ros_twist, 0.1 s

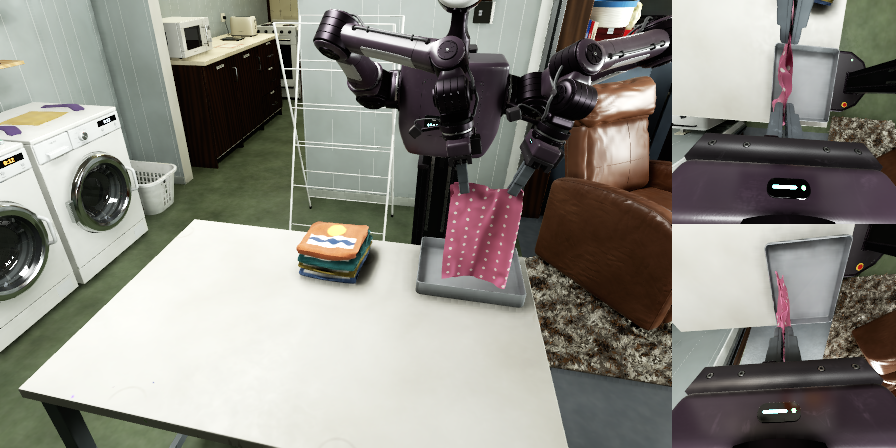R 468 46 1089, 2 24 -97, -100 0 -2, 3. L 468 150 1095, 2 -34 -94, -100 0 -2, 4. Base. Camera 1389 -27 1513, -84 -20 -51, -23 97 -1

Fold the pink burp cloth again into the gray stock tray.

right_twist: {linear: {x: -0.017, y: -0.001, z: -0.058}, angular: {x: 0.04, y: -0.08, z: 0.00}}
right_gripper: {position: 0.003}
left_twist: {linear: {x: -0.015, y: 0.004, z: -0.059}, angular: {x: 0.01, y: -0.03, z: 0.00}}
left_gripper: {position: 0.004}
cmd_vel: {linear: {x: 0.000, y: 0.000}, angular: {z: 0.00}}
